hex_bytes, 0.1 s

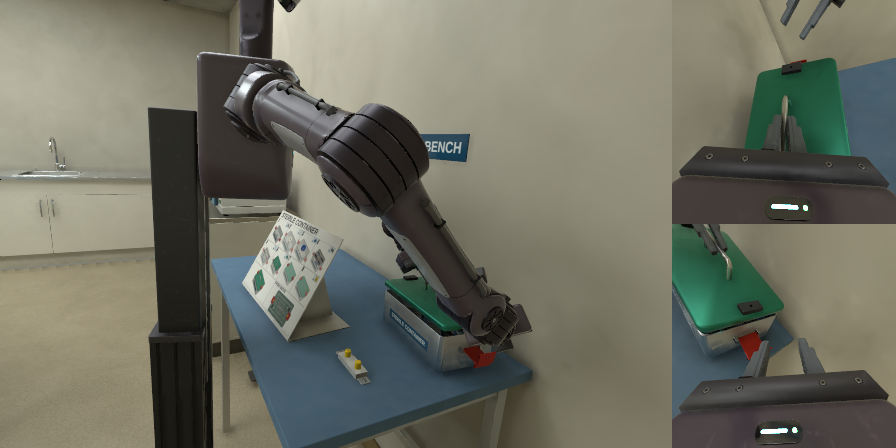R 362 355 675, 49 48 73, 84 -48 -25, 41. L 291 348 889, 50 64 -58, -87 38 -32, 8. Base. Camera 506, 1 22 98, 100 -6 0

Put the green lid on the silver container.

800800800800800800A0C7FA805804800800800FFF800800800
